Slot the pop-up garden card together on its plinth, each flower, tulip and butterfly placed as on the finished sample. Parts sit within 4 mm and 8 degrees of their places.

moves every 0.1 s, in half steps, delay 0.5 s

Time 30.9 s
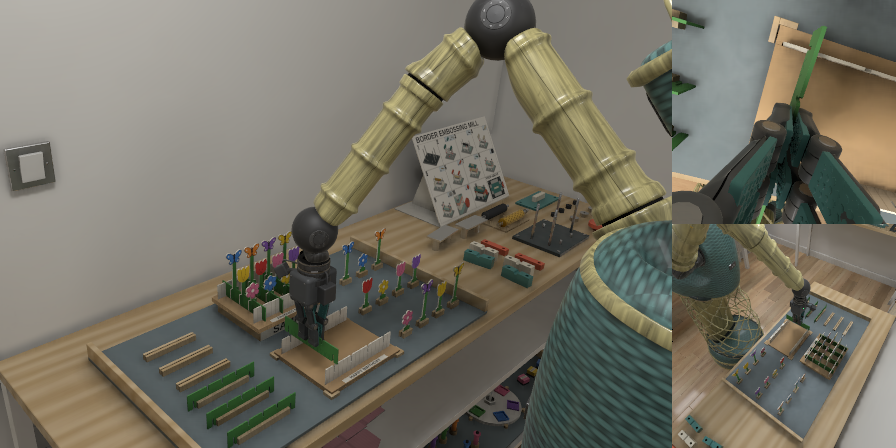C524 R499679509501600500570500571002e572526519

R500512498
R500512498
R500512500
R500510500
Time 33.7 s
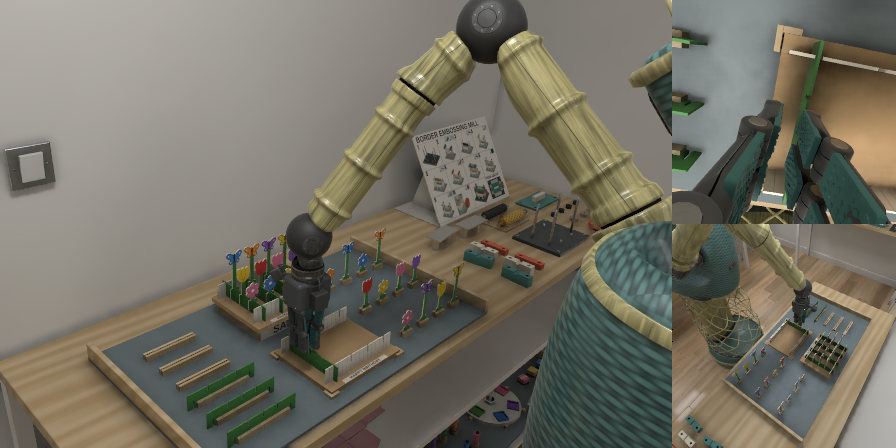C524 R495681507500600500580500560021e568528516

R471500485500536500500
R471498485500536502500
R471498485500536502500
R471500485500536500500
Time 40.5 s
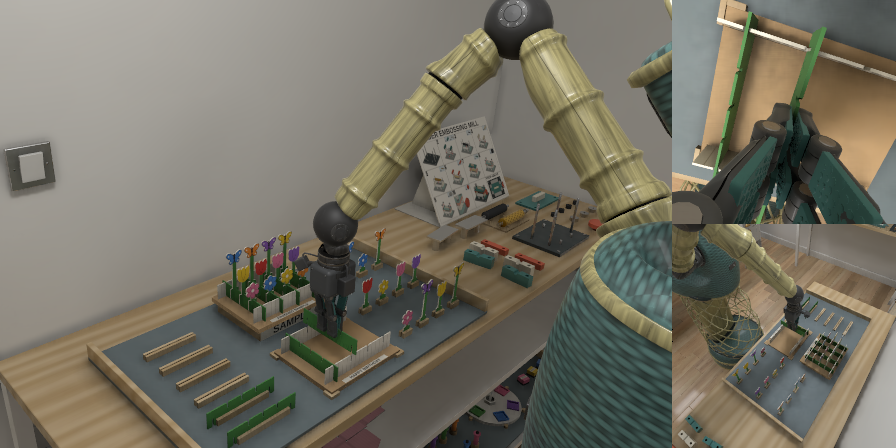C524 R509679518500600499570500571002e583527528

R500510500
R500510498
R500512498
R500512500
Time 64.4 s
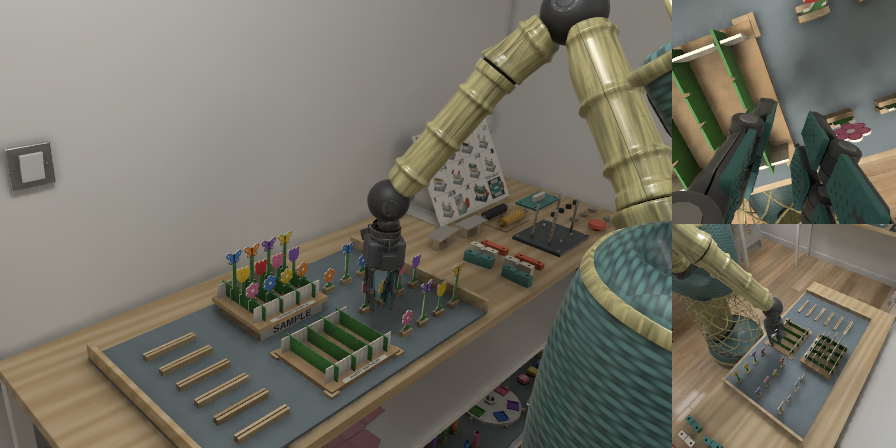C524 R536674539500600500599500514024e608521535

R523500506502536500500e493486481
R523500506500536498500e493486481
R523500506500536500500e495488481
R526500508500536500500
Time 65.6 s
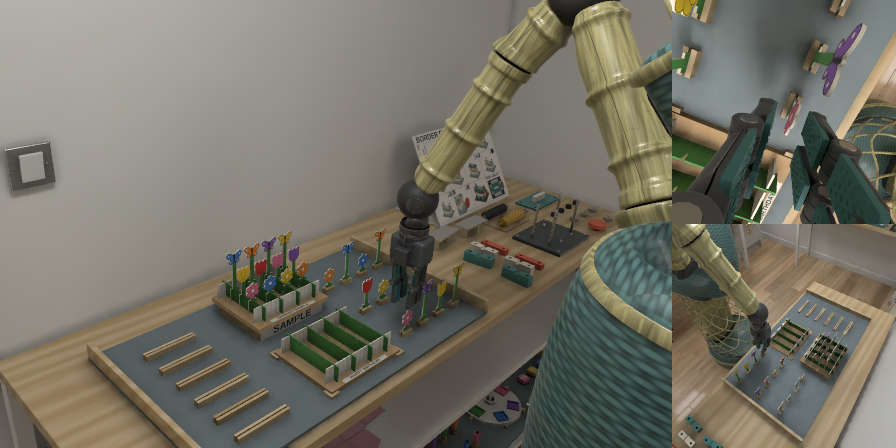C524 R551675544500600500578500437024e606512523

R498502500
R500522500
R502544498498500502490
R500550498e470530525
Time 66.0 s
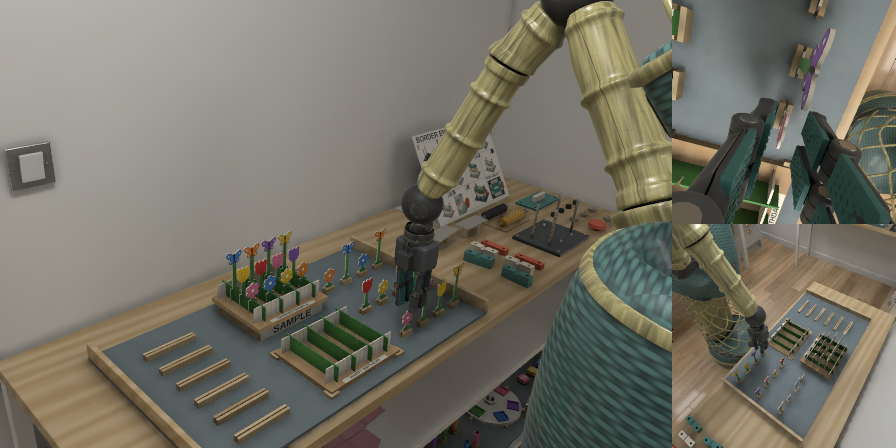C524 R554678545500600500571500430024e604512522

R500540500500500500500e473526519
R500522500
hold
hold
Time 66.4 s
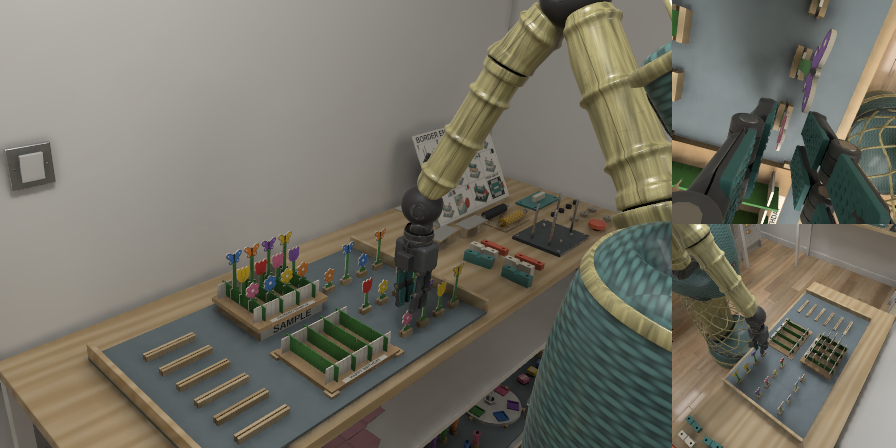C524 R554679545501600501571500430024e602513523

R502498498500500500486
hold
hold
hold
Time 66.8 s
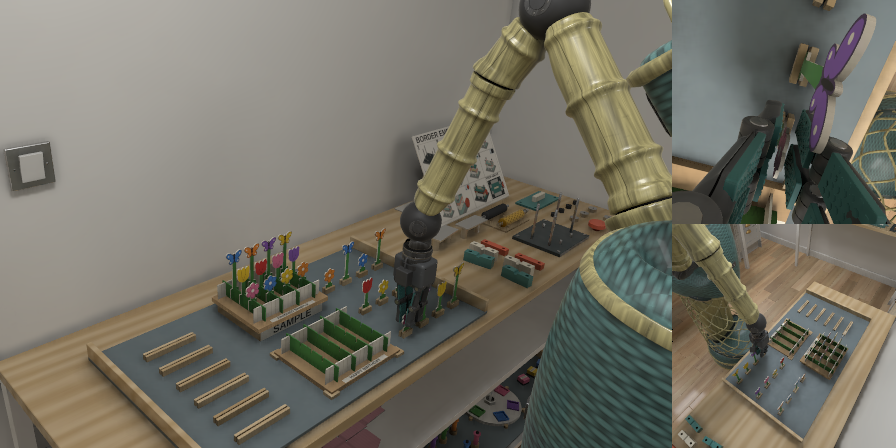C524 R554688545500600500571500430014e596519527

hold
hold
R500472500
R495444497
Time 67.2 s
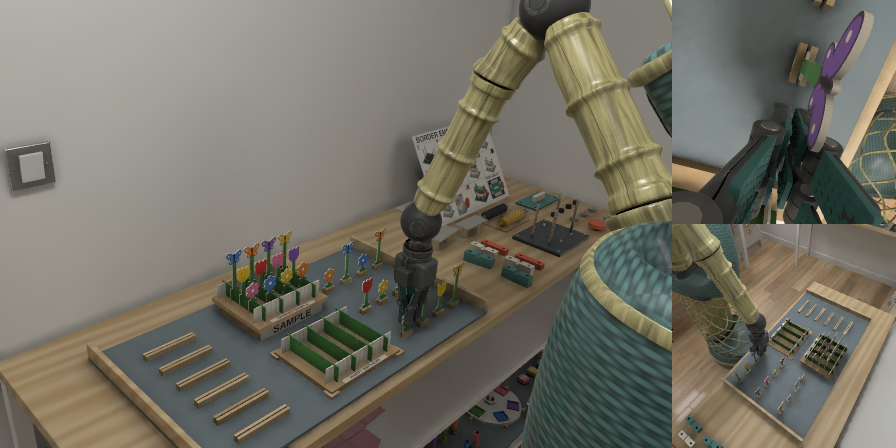C524 R554688544500600500571500430002e596519527

R479430481
R460434464
R439452449e489476459
R427472441e466488463
R422488436e449496464
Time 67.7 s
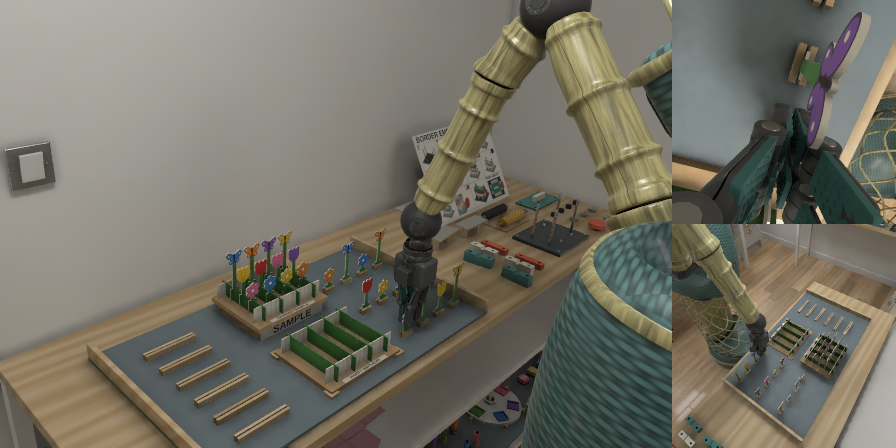C524 R554686545500600500571500430002e598517526

R422494434e443502465
R422498434e442504465
R422500436e443506465
R422502434e443510463
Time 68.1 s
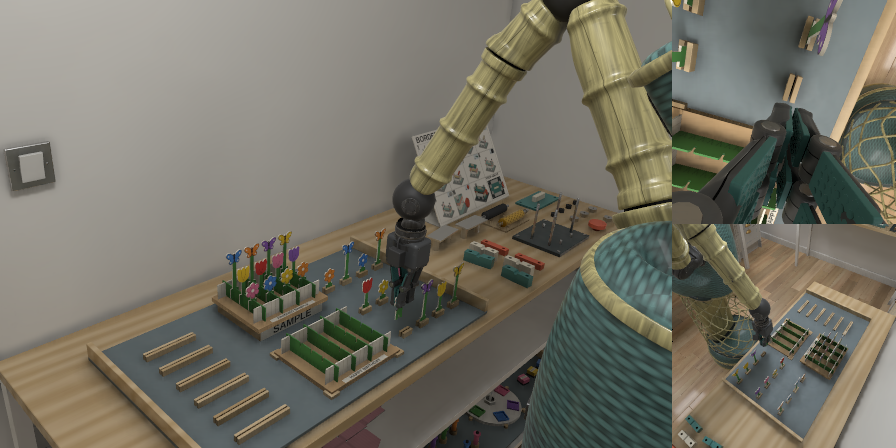C524 R548673539500600500571500430002e601510517

R422502436e445510464
R429500439e450510466
R439504447e457512471
R460514464e465516484
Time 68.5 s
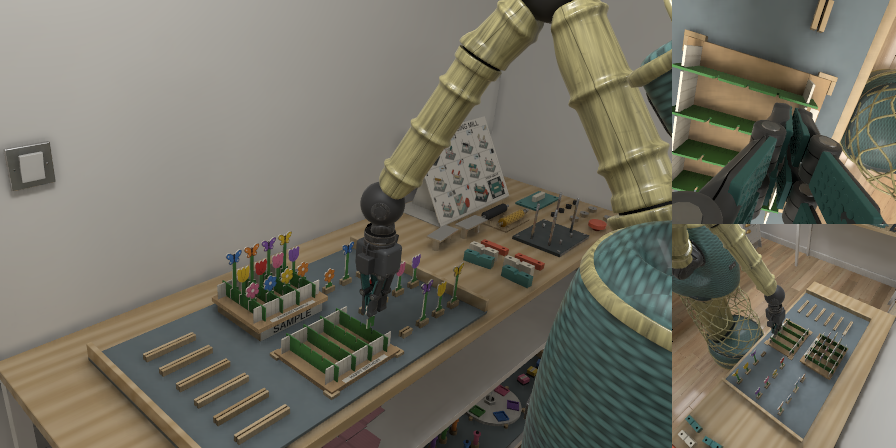C524 R531671526501600500571500430002e588509509

R477520484e473516494
R491516495e486510500
R500506498e496504501
Re500500502
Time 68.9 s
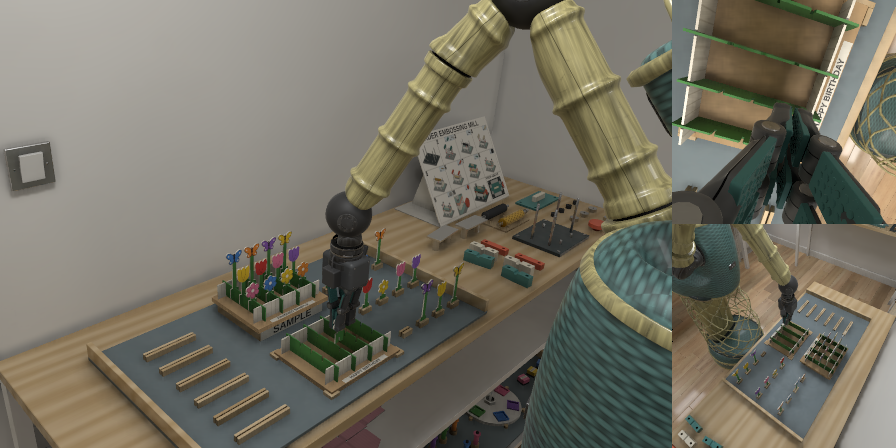C524 R513671510501600500571500430002e576511500

R500498500502500500500
hold
R500500500
hold
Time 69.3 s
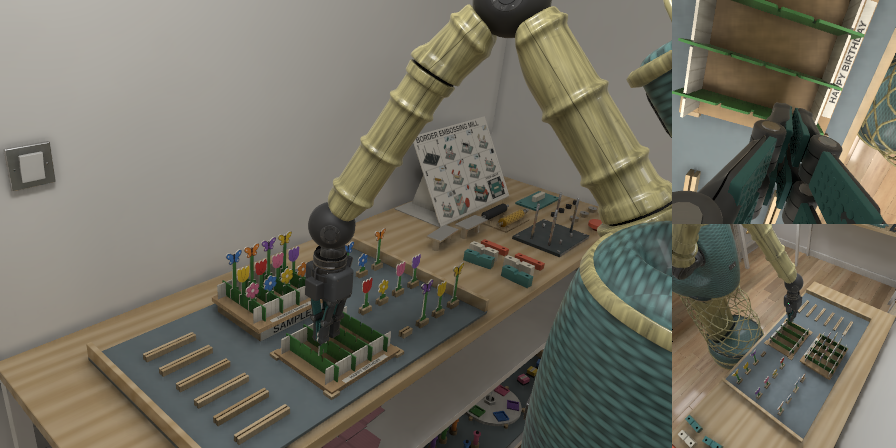C524 R507674505500600500571500430002e570514497

R500504500
R500510500
R500512500
R500510500
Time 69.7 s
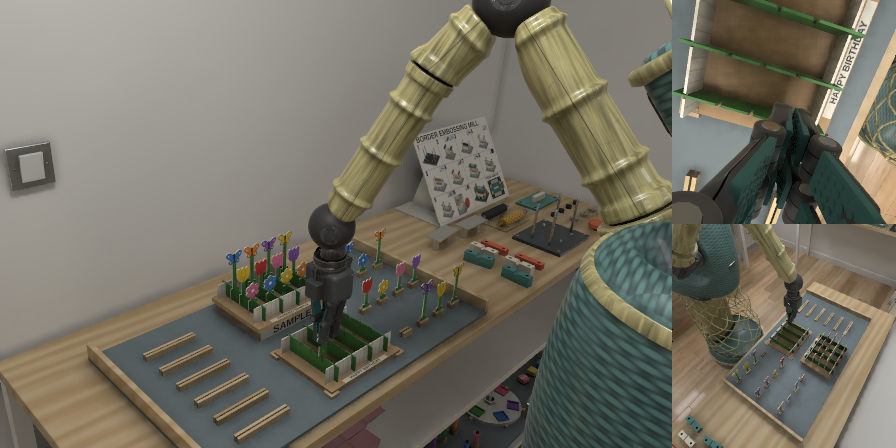C524 R507674505500600501571500430002e569514497

R500510500
R500512500
R500512498
R500510498
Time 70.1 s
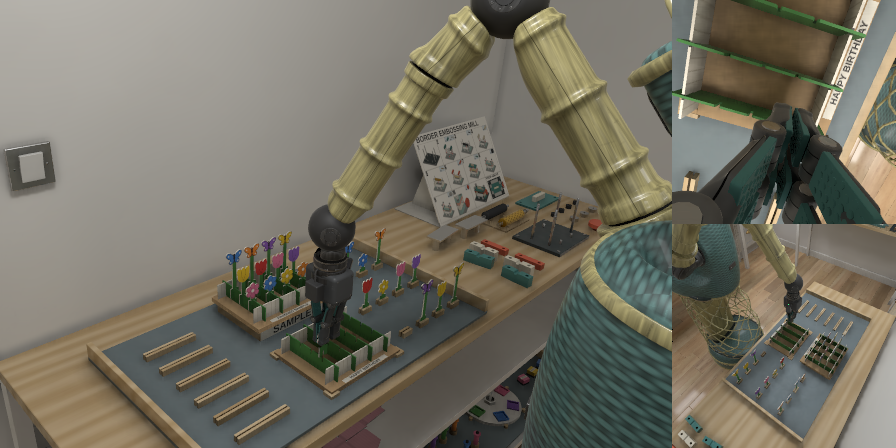C524 R507675505500600501571500430002e568515497

R500510500
R500510500e498508511
R500512500e497508509
R500512500e494508503
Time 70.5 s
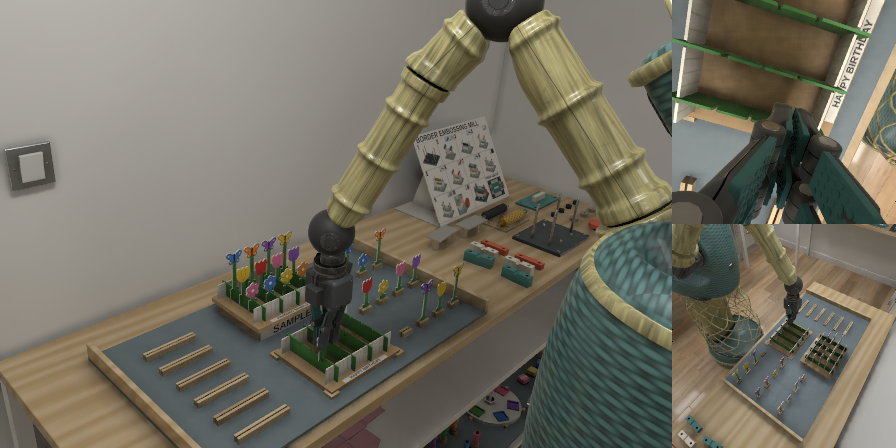C524 R507678505500600501571500430002e567516497

Re494504501
R500502498
hold
R500502500500500500510
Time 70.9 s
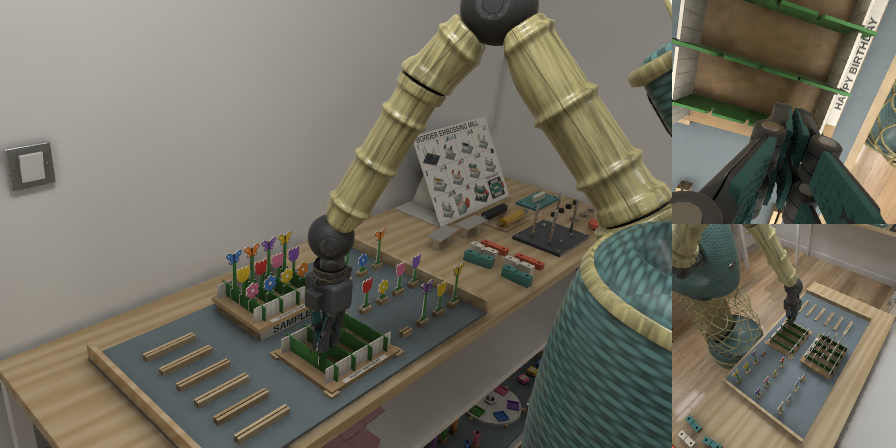C524 R507680505500600501571500430002e565518498

R500500500500500500508
hold
hold
hold
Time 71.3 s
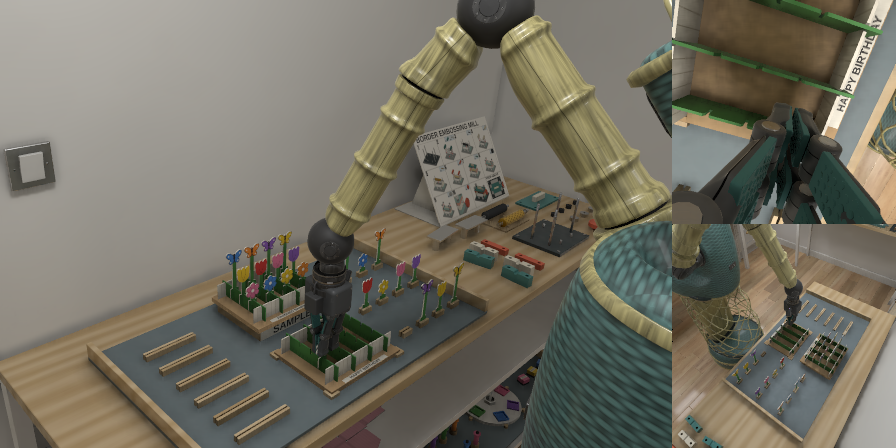C524 R507682505500600501571500430002e564519498

hold
hold
hold
hold
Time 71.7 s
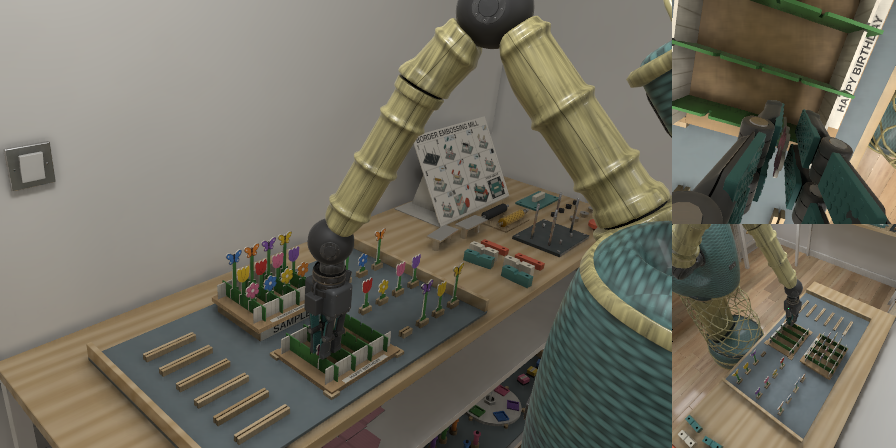C524 R507682505500600501571500430014e564519498

hold
hold
hold
hold
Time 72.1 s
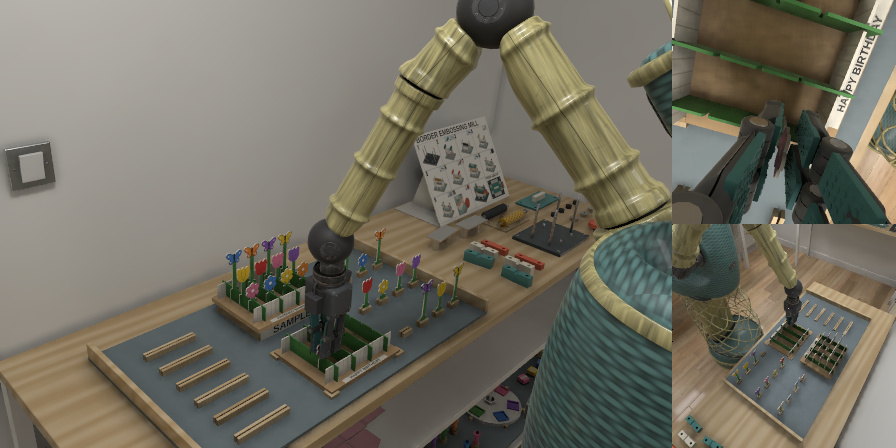C524 R507682505500600501571500430014e564519498

hold
hold
hold
hold
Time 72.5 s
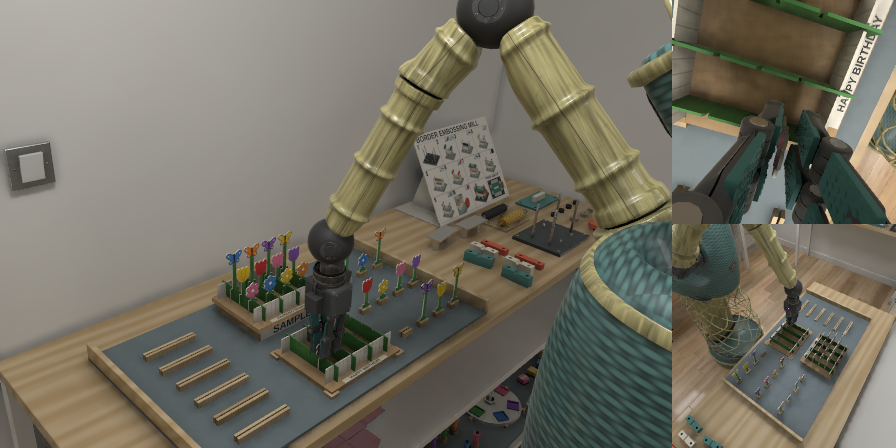C524 R507682505500600501571500430014e564519498

hold
R500470500
R500438502500500500510
R503414508
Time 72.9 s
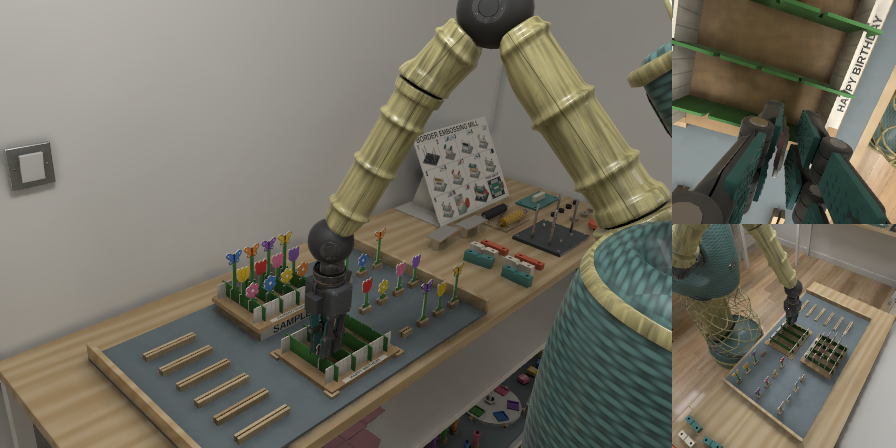C524 R507682505500600501571500430014e564519498

R506412521e573460510
R511438555
R518472586
R521492602
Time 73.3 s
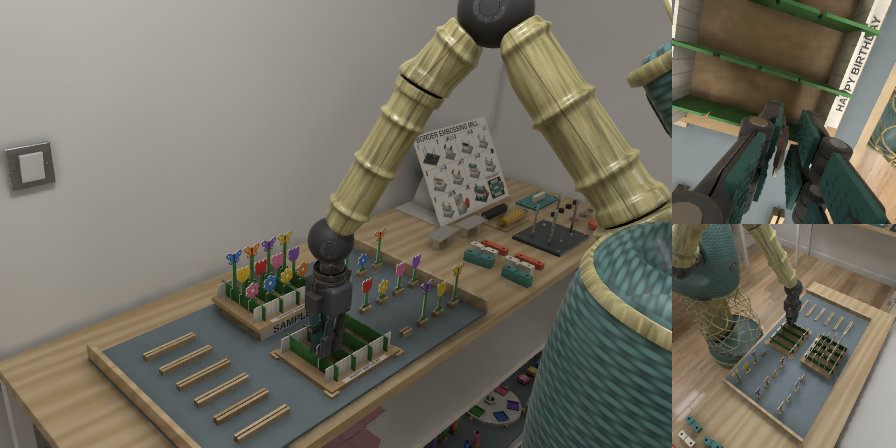C524 R507680505501600501571500430014e566517498

R523500604e537516567
R523500604500500500500
R525500603
R525500603e535522555
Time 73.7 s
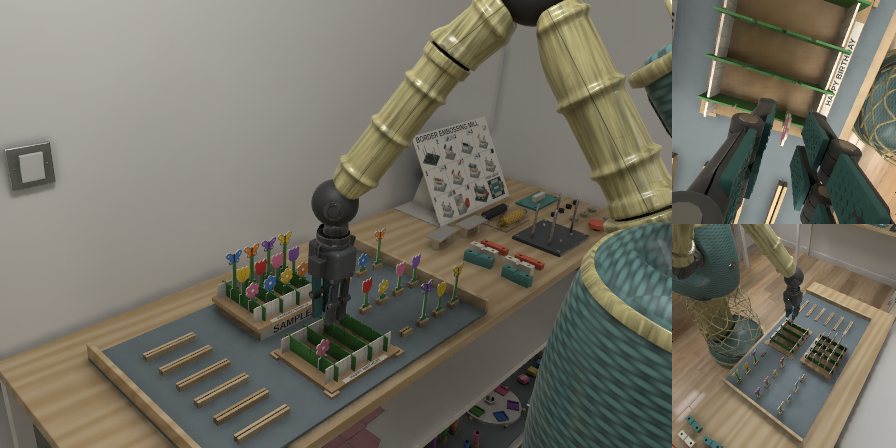C524 R508663511500600501571501430024e579509500

R523500602e535524553
R523500604e533526551
R523500602e530526548
R523500602e530528548
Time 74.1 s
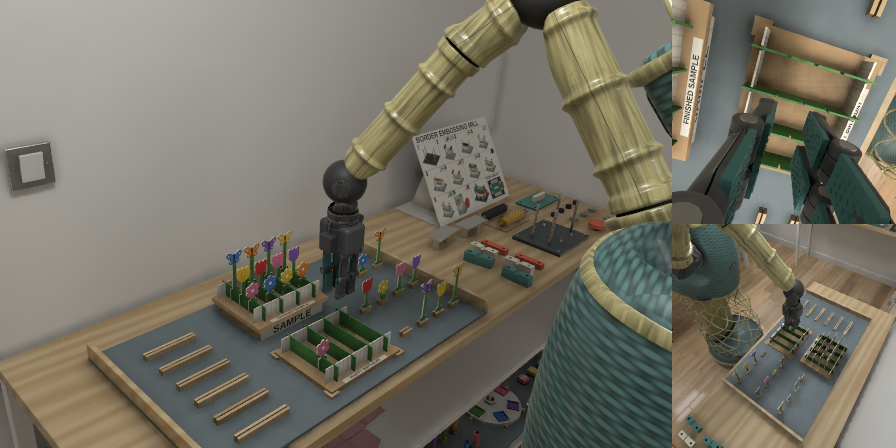C524 R513662533500600500571500430024e588513514

R525500601e530530548
R525500603
R523500602
R523500600e525536542
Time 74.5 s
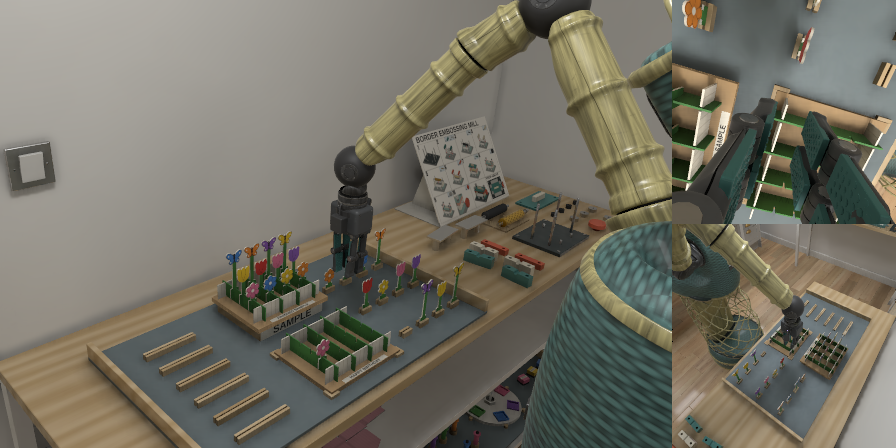C524 R518662556500600500571500430024e596518526

R523502602
R523506602
R522516594
R513540567e502548538
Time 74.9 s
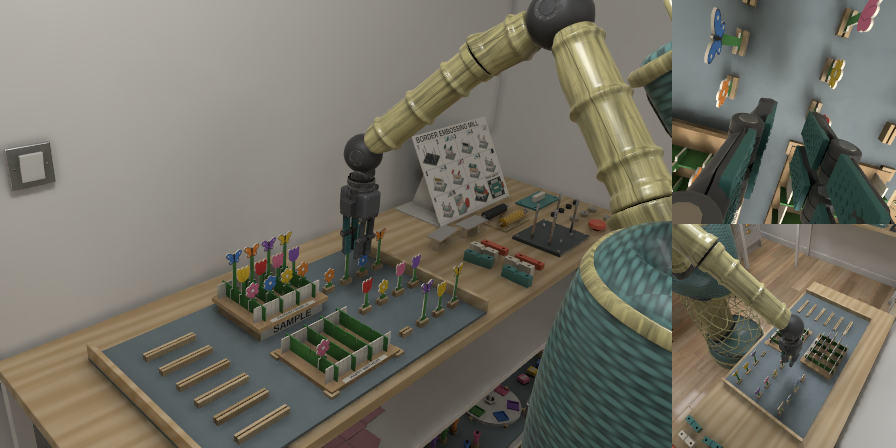C524 R524662578500600500571500430024e603525537

R508564537
R502566514
R500550502
R499524496500500502500
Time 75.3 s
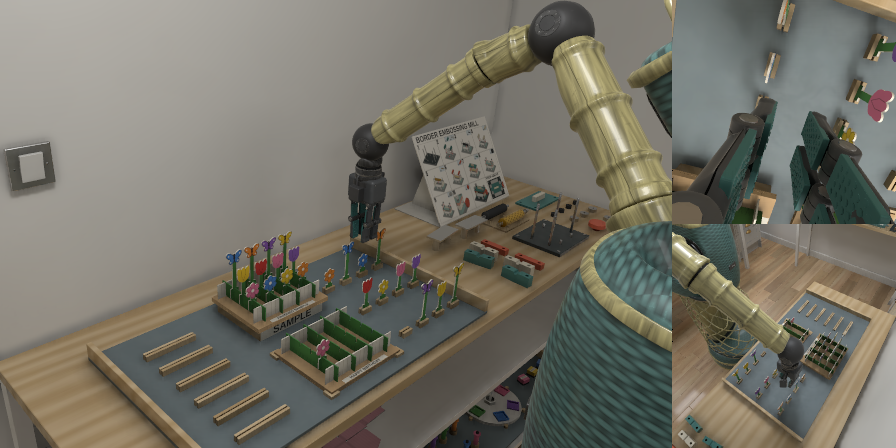C524 R528663598500600499571499430024e608533546

hold
hold
hold
hold
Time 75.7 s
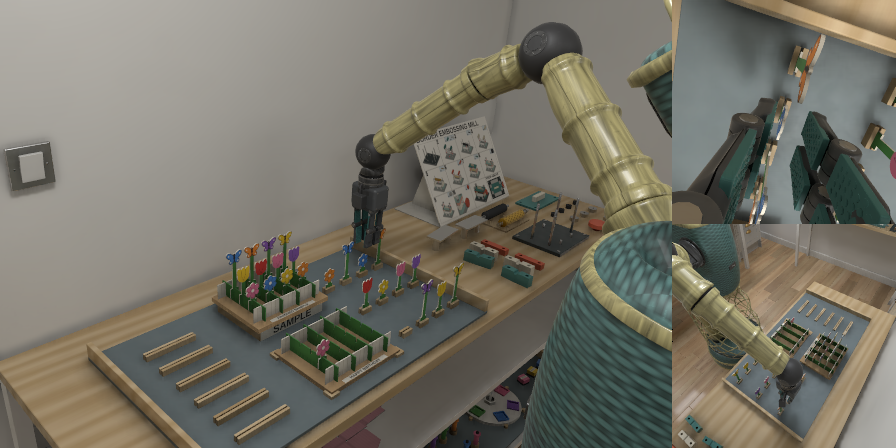C524 R531675611501600499571499430024e606543553

hold
R500498498
hold
R497498496
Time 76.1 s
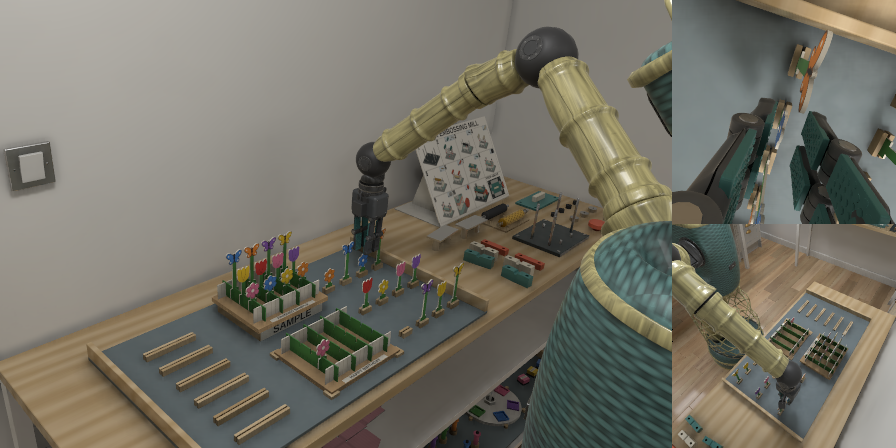C524 R531678611500600499571500430024e606544554

hold
R500498498
hold
R500512500
R500534500502500498500
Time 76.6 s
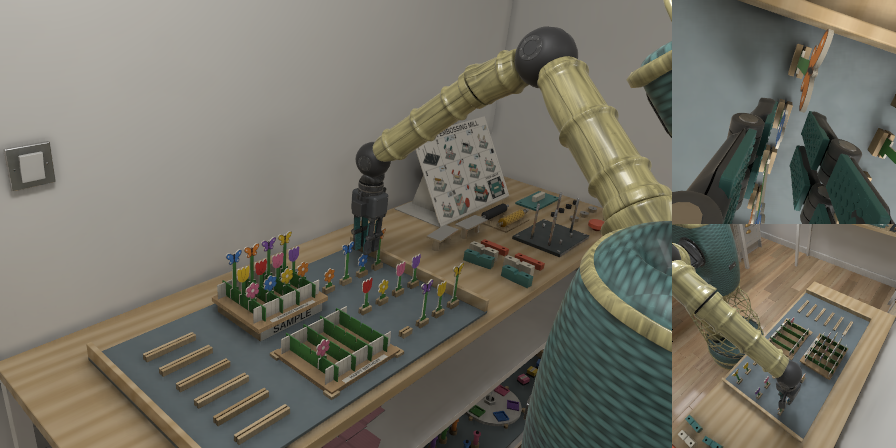C524 R531678610500600500571500430024e606544554

R500548500502500498490
R500544498e488524512
R502528498
R502510500
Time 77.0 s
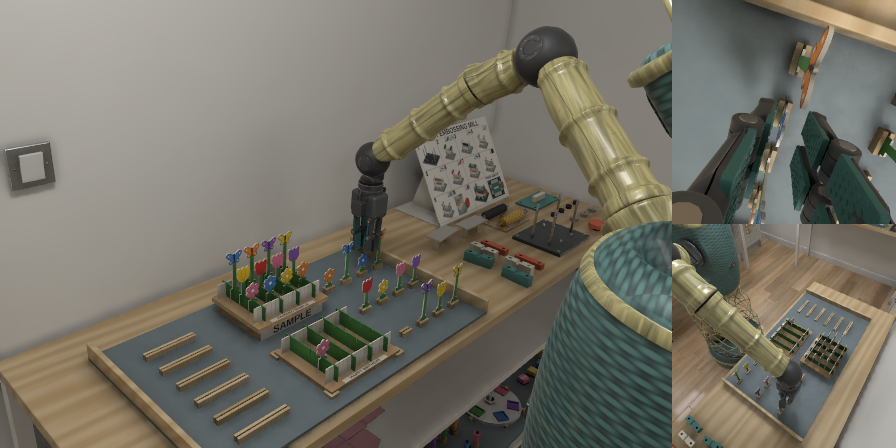C524 R531678610500600500571500430024e606544553

hold
hold
R500498498500500500486
hold
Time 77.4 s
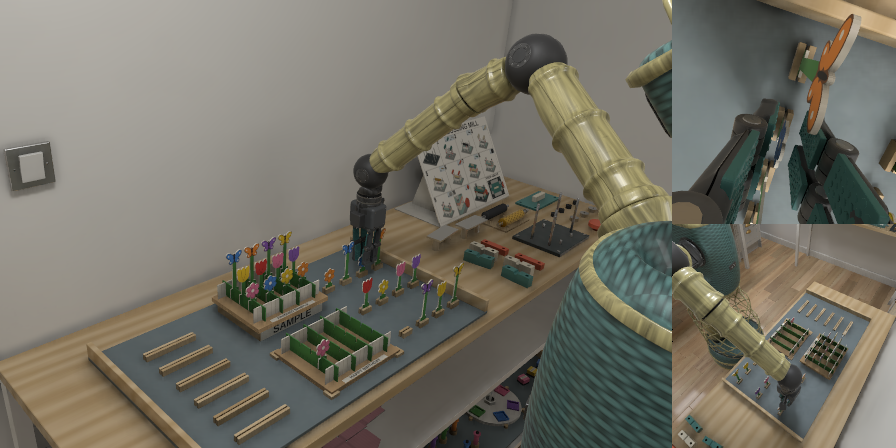C524 R531686610501600500571499430014e602549555

hold
hold
hold
hold
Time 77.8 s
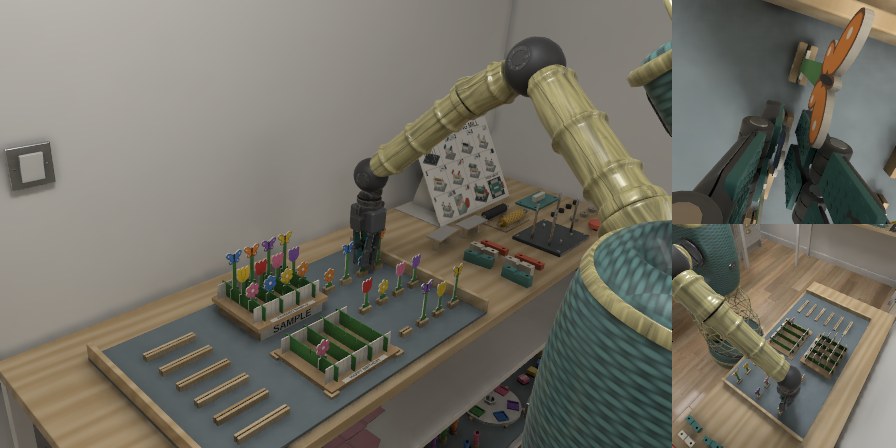C524 R531688610501600500571500430014e602549556

R500470498
R499438496
R498410488e526452475
R496402478e528446471
R491408459e522440462
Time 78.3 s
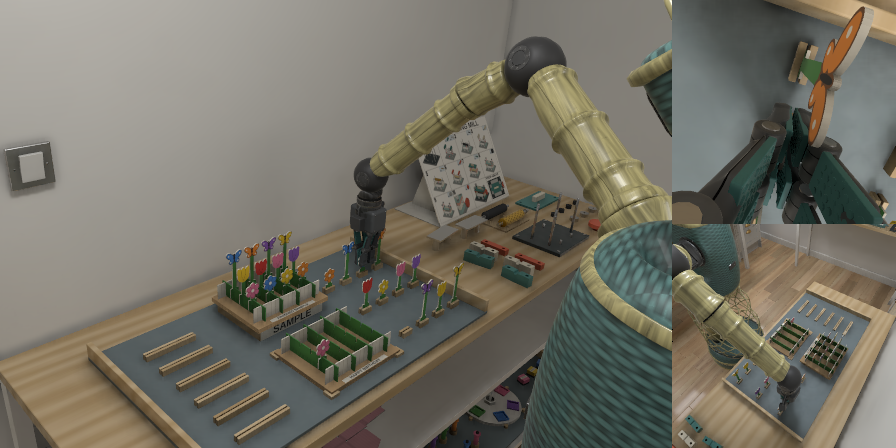C524 R531688610501600500571500430002e602549556

R487424435e513438457
R486450413e502442453
R484472401e492450455
R483490395e486456454
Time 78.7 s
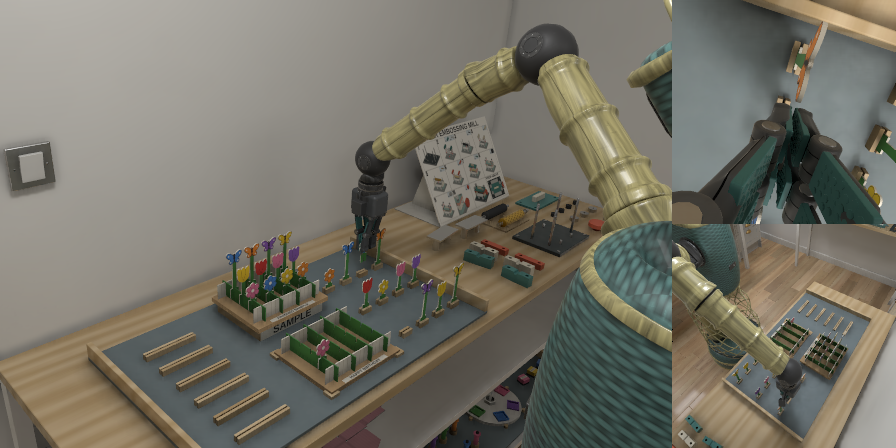C524 R531674609500600500571500430002e605543552

R483498395e482462454
R483500395e480464455
R482498393e478466455
R482498391e476466453
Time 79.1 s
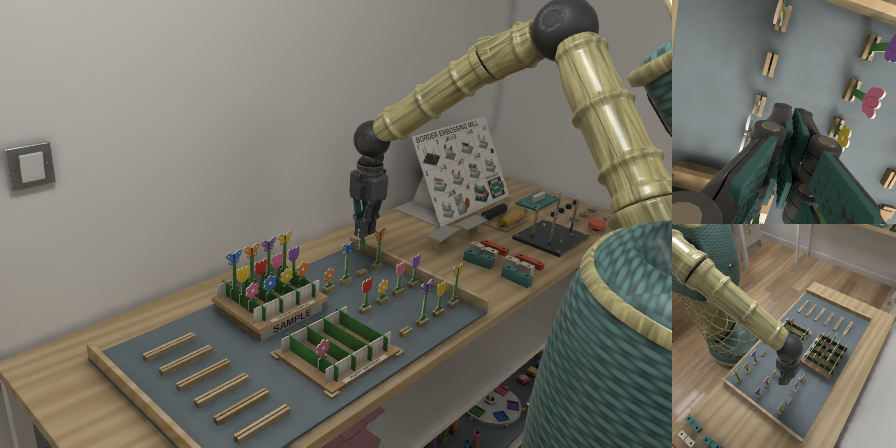C524 R529661597500600501571500430002e608530543

R482500393e474470452
R483502395e474474452
R483502395e471476450
R483504395e467478449
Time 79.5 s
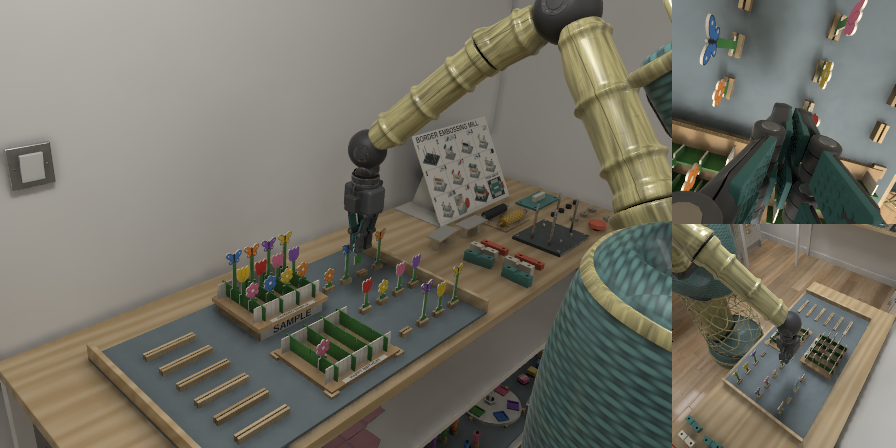C524 R525659572501600501571500430002e604521533

R483510395e463480449
R483518395e459486450
R483526399e455494451
R486540413e449504460
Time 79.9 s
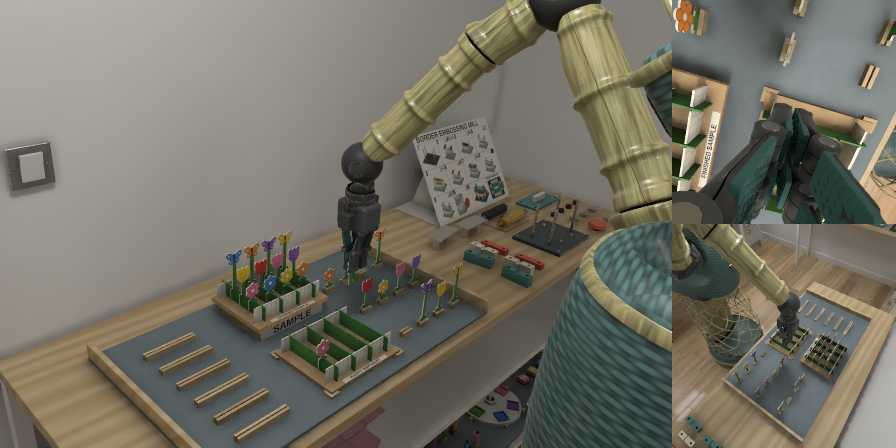C524 R521659551501600501571500430002e598514522

R489548433e445512473
R494550463e454518489
R498544486e466520502
R502526498e483514507
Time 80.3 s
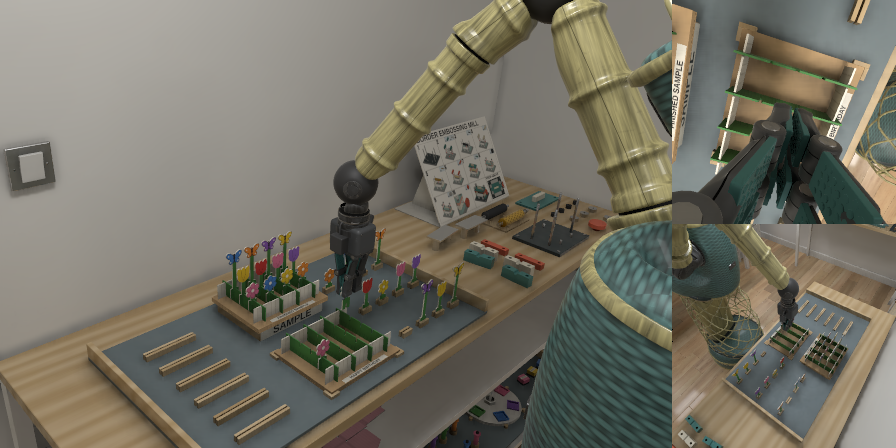C524 R517662526501600501571500430002e590509510

Re496504503
hold
hold
R500500500500502500500
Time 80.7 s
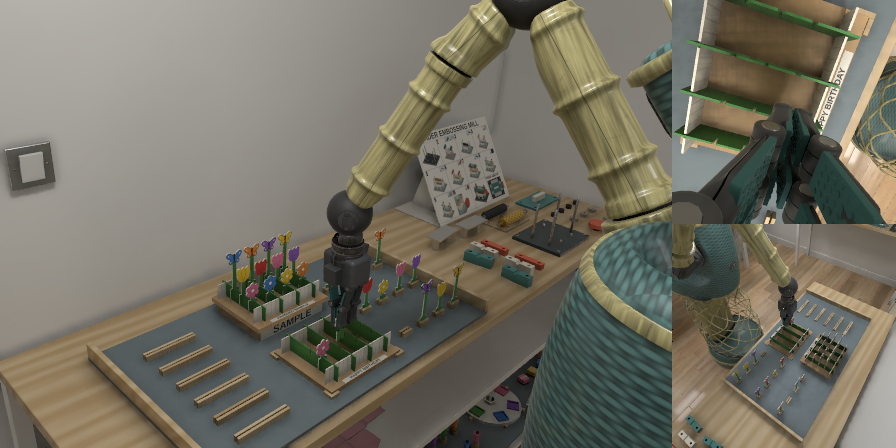C524 R515672514501600500571500430002e578511502

hold
R500502498
R500506498
R500510500
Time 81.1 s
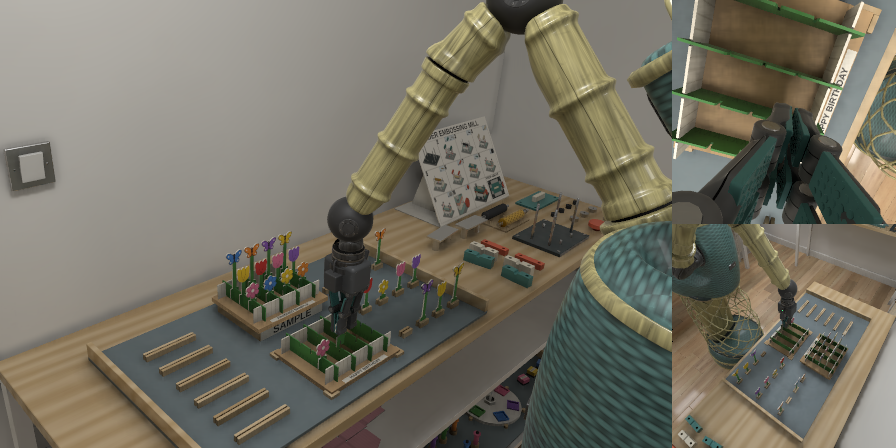C524 R515674514501600500571500430002e576513503

R500510500
R500510500
R500510500
R500512500
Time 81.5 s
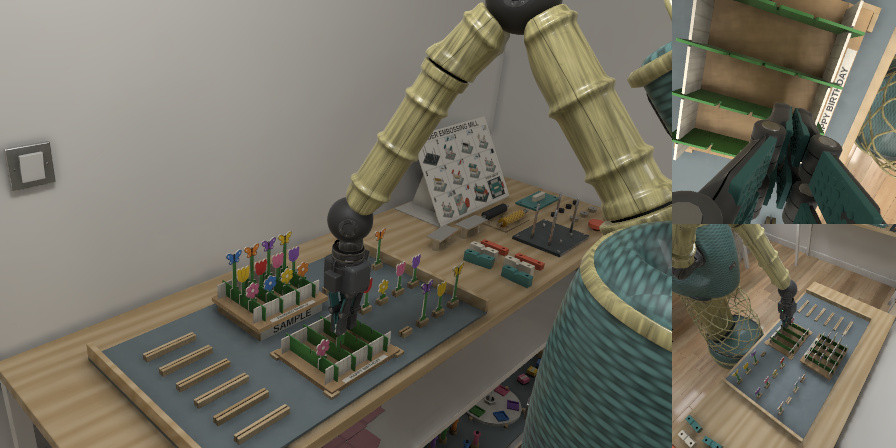C524 R515675514500600500571500429002e576513503

R500512500
R500510498
R500510498
R500512498
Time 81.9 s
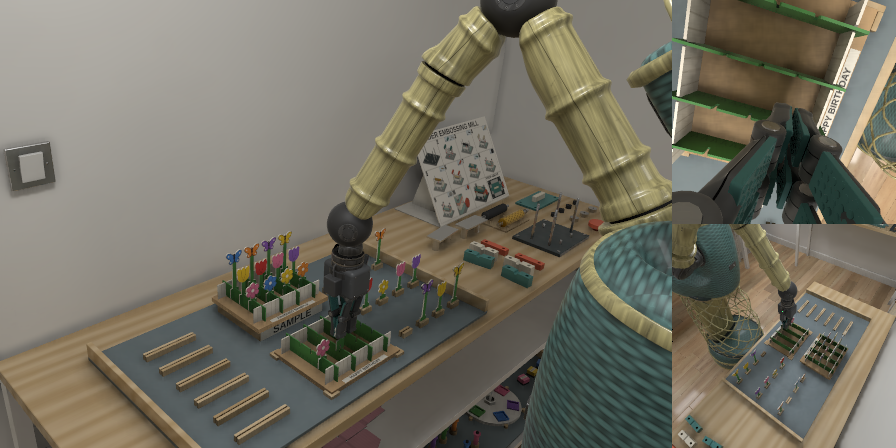C524 R515677514501600500571500429002e574515503

R500512500
hold
R500502500
hold
